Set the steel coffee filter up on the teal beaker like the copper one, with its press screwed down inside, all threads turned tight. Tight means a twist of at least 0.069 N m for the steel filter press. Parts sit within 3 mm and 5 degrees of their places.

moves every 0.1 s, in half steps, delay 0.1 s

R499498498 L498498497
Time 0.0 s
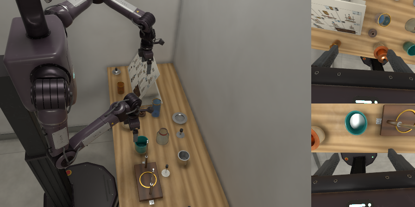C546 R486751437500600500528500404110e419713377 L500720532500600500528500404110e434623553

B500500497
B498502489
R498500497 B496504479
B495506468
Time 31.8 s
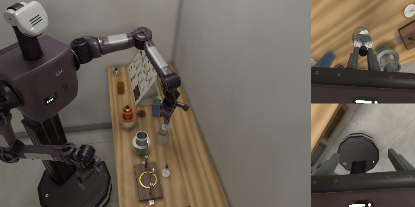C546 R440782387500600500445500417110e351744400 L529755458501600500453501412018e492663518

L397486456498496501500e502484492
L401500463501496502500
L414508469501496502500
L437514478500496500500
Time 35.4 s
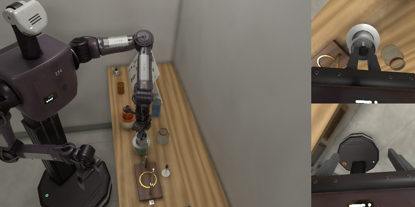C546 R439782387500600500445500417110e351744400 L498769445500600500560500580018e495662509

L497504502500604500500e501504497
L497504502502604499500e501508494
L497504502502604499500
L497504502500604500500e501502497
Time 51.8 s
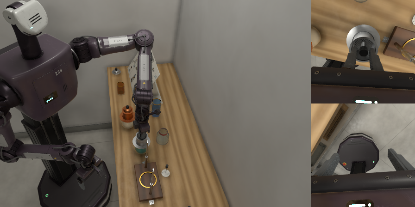C546 R440782387500600500445500417110e351743400 L498770446500600500536500407026e495662509

hold
L497498499500456500500
L497498499500410500500
L497498499500394500500
L497500499500394500500
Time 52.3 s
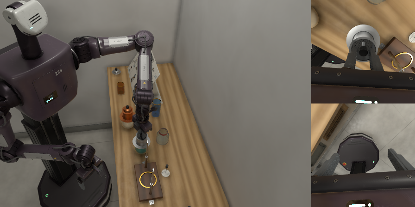C546 R440782387500600500445500417110e351743400 L498770445500600500572500430026e495663510

L498500501500394500500
L497498499500396500500
L497498499500394500500
L497498499500394500500
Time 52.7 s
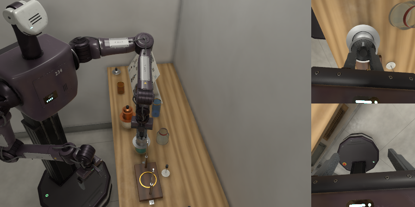C546 R440782387500600500445500417110e351743400 L498770445500600500600500503026e495668511

L497498499502394499500e502508499
L497498499502394499500
L497498499500394500500
L498498501499394498500
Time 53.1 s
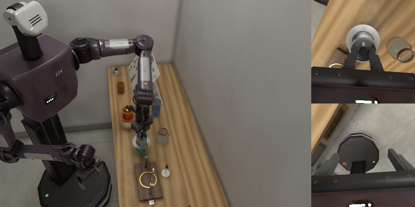C546 R440782387500600500445500417110e351744400 L498770445500600500567500574026e495670512

L498498501499394498500
L497498499500396500500e500508500
L497500499500396500500
L496498498500394500500
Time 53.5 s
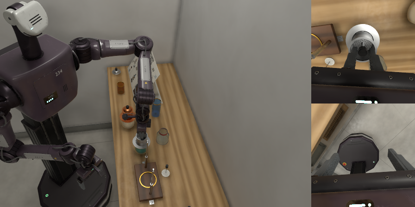C546 R440782387500600500445500417110e351744400 L498770446500600500493500600026e494673514

L497498499500394500500
L498498501500394500500e499508498
L497498499500394500500
L497498499500394500500
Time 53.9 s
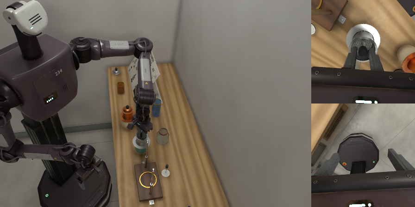C546 R440782387500600500445500417110e351744400 L498770446500600500423500564026e494676514

L496500500500394500500
L497498499500394500500e502494496
L497498499500394500500
L497498499500394500500e501500494
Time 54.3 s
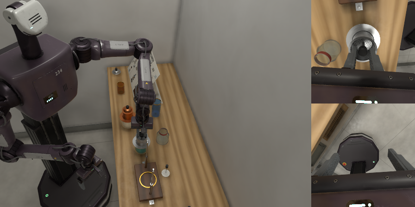C546 R440782387500600500445500417110e351743400 L498770445500600500401500489026e493677514

L496500500500394500500
L497498499499402498500
L498498501500438500500
hold
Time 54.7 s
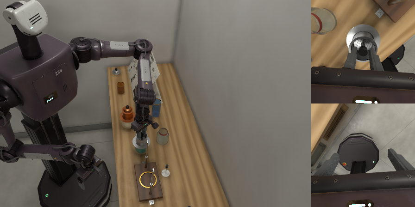C546 R440782387500600500445500417110e351743400 L498770445500600500434500425026e493678515

hold
L497498499500500500474
hold
L497498499
hold
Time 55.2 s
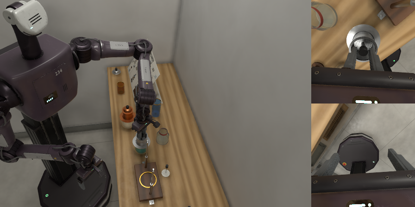C546 R440782387500600500445500417110e351743400 L498770446500600500437500422026e493678515

hold
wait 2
L497502499
L497504499500508500500
L497504499500546500500
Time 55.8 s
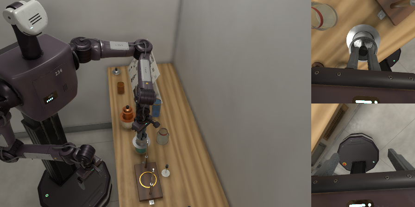C546 R440782387500600500445500417110e351743400 L498770445500600500437500422018e493678515

L497504499500584500500e503492493
L497504499500602500500
L497504499500608500500
L497504499500608500500e503490493
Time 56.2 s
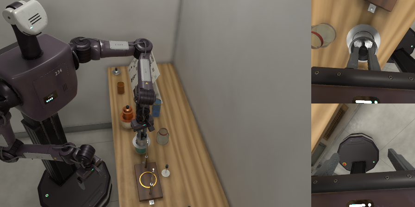C546 R440782387500600500445500417110e351743400 L498770445500600500406500465018e493677514

L496504500500606500500
L496504500500608500500
L496504500500608500500e504484491
L496504500500608500500
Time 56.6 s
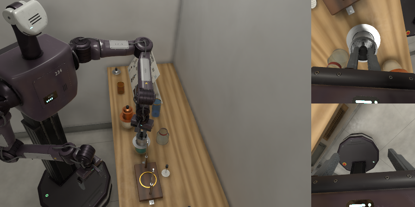C546 R440782387500600500445500417110e351743400 L498770445500600500410500543018e494675514

L496504500500606500500
L496504500502608499500
L496504500500608500500
L496504500500608500500e504484491
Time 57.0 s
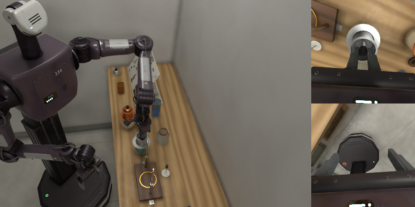C546 R440782387500600500445500417110e351743400 L498770445500600500468500595018e494672513

L496504500500608500500
L496504500500606500500
L496504500500606500500
L496504500500608500500
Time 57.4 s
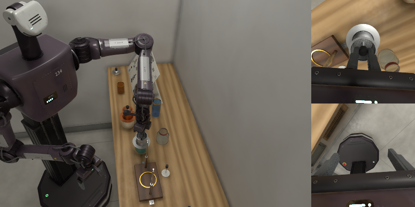C546 R439782387500600500445500417110e351744400 L498770445500600500546500589018e495668512

L496504500502608499500e503486486
L496504500502608499500
L497504502500608500500
L497504502501608502500e502484485
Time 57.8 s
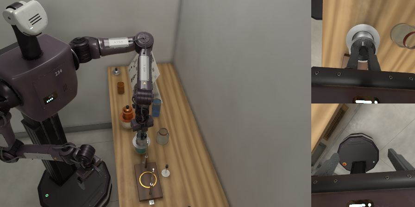C546 R440782387500600500445500417110e351744400 L498770445501600500596499528018e495665510

L497504502500608500500
L497504502500606500500e501502497
L497504502502606499500
L497504502502608499500
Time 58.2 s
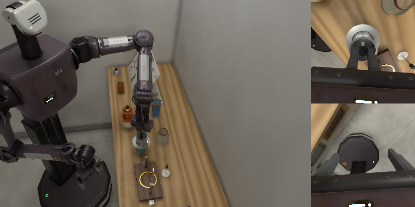C546 R439782387500600500445500417110e351743400 L498770445500600500587500450018e495663509

L498504501500600500500
L498502501500564500500
L497500499500524500510
L497500499502504499508
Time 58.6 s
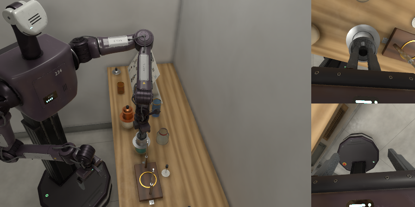C546 R439782387500600500445500417110e351743400 L498770445500600500538500407018e495661508

hold
L496500500500500500500
hold
hold
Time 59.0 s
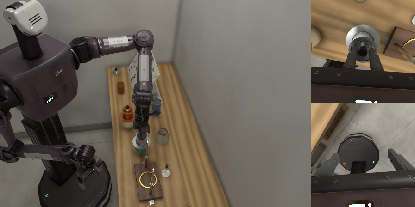C546 R440782387500600500445500417110e351743400 L498770445500600501536500407026e495661508

hold
hold
hold
L498498501500456500500
L498498501500410500500
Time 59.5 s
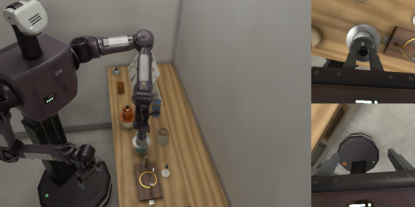C546 R440782387500600500445500417110e351743400 L497770445500600500540500408026e495661508

L498498501500394500500
L497498499499394498500e500512500
L497498499499394498500
L497498499500394500500
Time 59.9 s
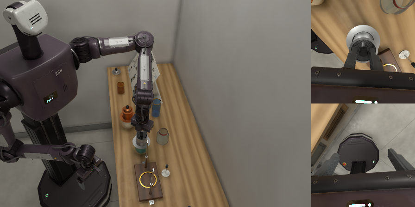C546 R440782387500600500445500417110e351743400 L498770446500600500593500464026e495665510

L497498499500394500500
L497498499500394500500
L497500499500394500500
L498500501500394500500e502508499
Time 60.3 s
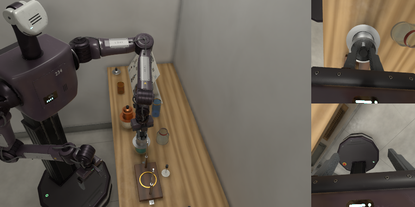C546 R440782387500600500445500417110e351743400 L498770445500600500590500543026e495668511

L497498499499394498500
L499496498499394498500
L497498499500394500500
L497500499500394500500
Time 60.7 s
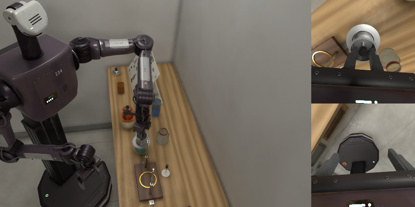C546 R440782387500600500445500417110e351744400 L498770445500600500532500595026e494671513

L497498499500394500500
L498498501500394500500e500510496
L497498499500394500500
L497498499500394500500
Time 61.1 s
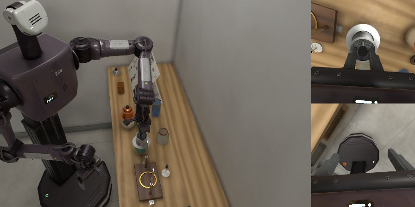C546 R440782387500600500445500417110e351743400 L498770446500600500454500589026e494674514

L496500500500394500500
L497498499500394500500e501506497
L497498499500394500500
L497498499500394500500
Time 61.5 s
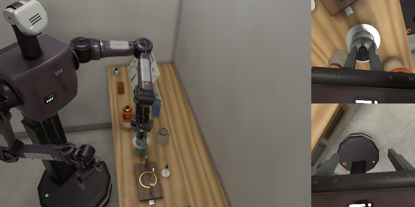C546 R440782387500600500445500417110e351743400 L498770446500600500404500528026e494676514

L497498499500392500500e500504500
L497498499500392500500e503490493
L497498499500394500500
L497498499500402500500
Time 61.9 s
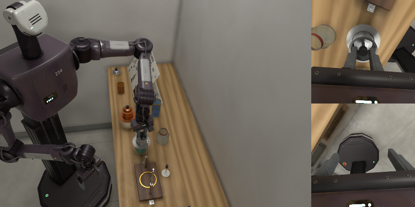C546 R440782387500600500445500417110e351744400 L498770445500600500414500449026e494676514

L498498501500438500500
hold
hold
L497498499500500500492
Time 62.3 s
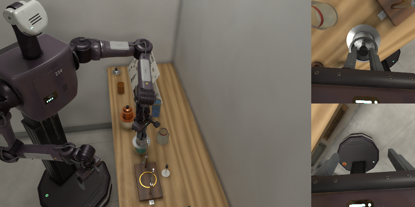C546 R440782387500600500445500417110e351743400 L498770446500600500438500421026e493678515

hold
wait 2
L497498499500500500492
hold
L497500499499500498492
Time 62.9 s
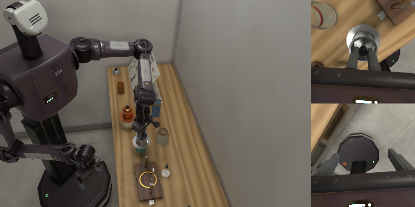C546 R440782387500600500445500417110e351743400 L498770446500600500438500421019e493678515

L497502499
L497504499500508500500
L497504499500546500500
L496504500500586500500e504488491
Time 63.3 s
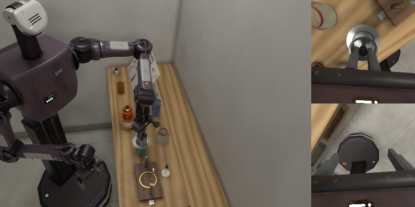C546 R439782387500600500445500417110e351743400 L498770445500600500437500423018e493678515

L496504500500602500500
L496504500502606499500
L496504500502608499500
L496504500500608500500
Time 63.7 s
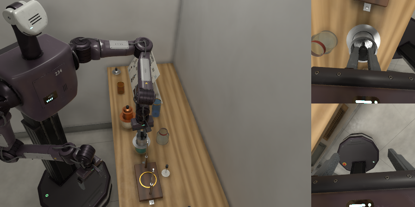C546 R440782387500600500445500417110e351744400 L498770445500600500402500482018e494675514

L497504499501608502500e504486488
L497504499503608501500
L496504500502608499500
L496504500500608500500
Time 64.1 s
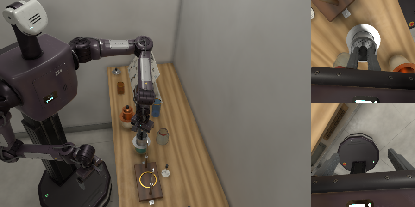C546 R440782387500600500445500417110e351743400 L498770445500600500419500559018e494673513

L496506500500608500500e503488489
L496506500500608500500
L496506500500608500500
L496508500500608500500
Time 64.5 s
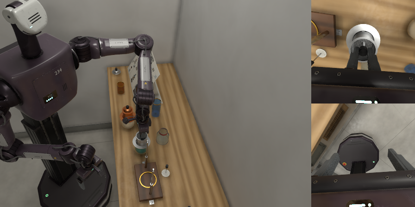C546 R440782387500600500445500417110e351743400 L498770445500600500487500599018e495670512

L496508500500608500500e501488490
L496510500500608500500e503482486
L496510500502608499500
L497512502503608501500
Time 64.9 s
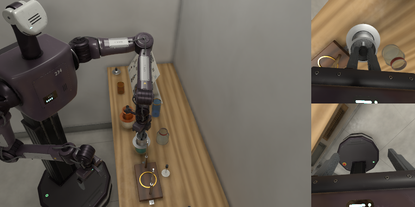C546 R439782387500600500445500417110e351744400 L498770445501600500570500572018e495666510

L497512502501608502500
L495514503501608502500
L495514503500608500500e501502494
L497516502500608500500e501506494
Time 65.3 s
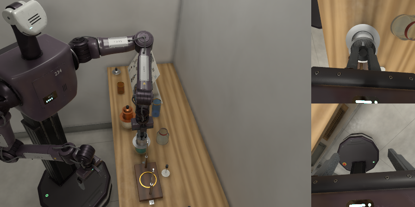C546 R439782387500600500445500417110e351744400 L498770445500600500600500509019e495664509

L497516502503608501500e503502493
L497516502503608501500e502510496
L498516504501610502500e502506492
L498514504500602500500
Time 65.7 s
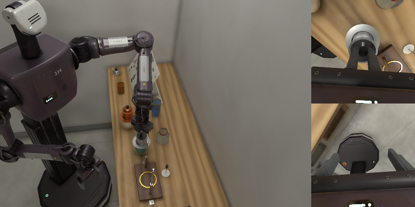C546 R439782387500600500445500417110e351744400 L498771445500600500576500434019e495664508

L497508502500564500500
L497504502502524499510
L497504502500506500507
hold
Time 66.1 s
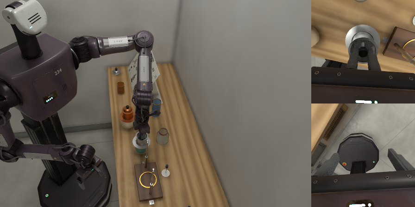C546 R440782387500600500445500417110e351743400 L498771445500600500536500407019e495663508

hold
hold
hold
hold
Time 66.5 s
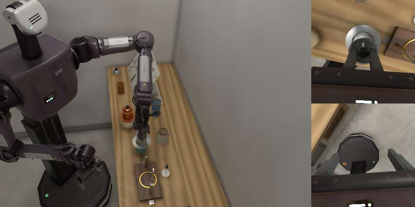C546 R440782387500600500445500417110e351743400 L498772445500600500536500407026e495663508

hold
L497480499
L498462501
L498454508502498499500
L498456520502496499510
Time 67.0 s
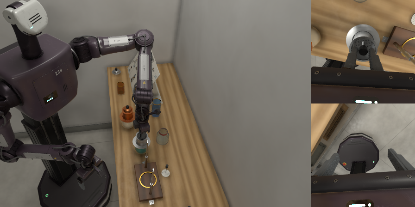C546 R440782387500600500445500417110e351743400 L498768445500600500536500407026e495661510

L500474545500490500500
L503494569502484499500
L506512588502480499500
L504524597501478497500
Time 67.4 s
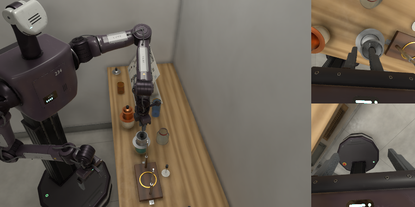C546 R439782387500600500445500417110e351743400 L498762455501600501542500409026e491660520

L502528600501476497500e452534589
L497526601502472499500
L488522602503468498500
L484518602504464495500
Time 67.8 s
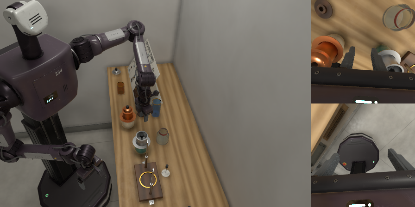C546 R440782387500600500445500417110e351744400 L499768477502600501559500419036e481666540

L478516601502462496500
L474514601503460498500
L471510604505456497500e417512552
L469508602505454497500e417496548
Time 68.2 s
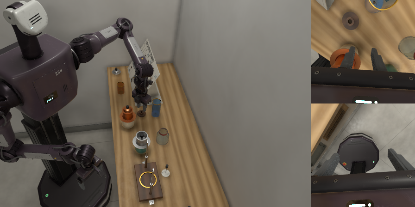C546 R440782387500600500445500417110e351744400 L495772499503600504579500439036e463672556

L468506603503456498500e416486536
L467506601504454500500e419490532
L466504599506454499500e418496528
L462504602506452499500e420494519
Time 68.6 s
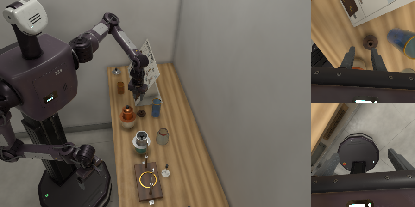C546 R440782387500600500445500417110e351743400 L489774522502600508595500470036e444671565

L461502600504452500500e425492512
L460500598504452500500e429494507
L459500597504452500500e437492504
L457502598506452501500e448492500
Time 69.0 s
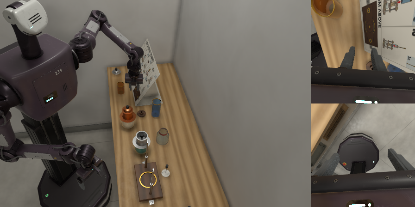C546 R440782387500600500445500417110e351743400 L481775544499599512600500506036e426669568

L458502599506452501500e451500498
L457502598506454501500e465486496
L455502597506456501500e485472498
L455502597504458502500e485482498
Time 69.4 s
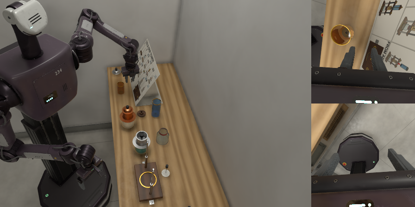C546 R440782387500600500445500417110e352744400 L472776566493599514591500542036e415667568

L455504594503460501500e485496498
L452506594503462501500e490504499
L451506595504464502500e493508500
L450508593504466502500e496512500
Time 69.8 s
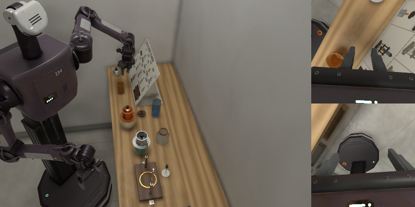C546 R440782387500600500445500417110e352744400 L462777587487598513574500568036e412665568

L449510591504470502500e506514501
L448510587501474502500e511514503
L450510579501482502500e514516503
L455510568503488501500
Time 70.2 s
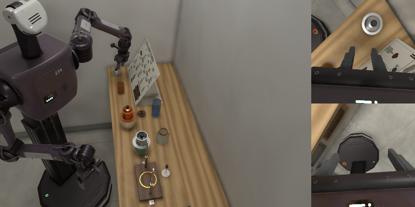C546 R439782387500600500445500417110e351743400 L450779610482598511554500584036e413669568

L465508550
L477504531502498499500
L488502515500498500500
hold
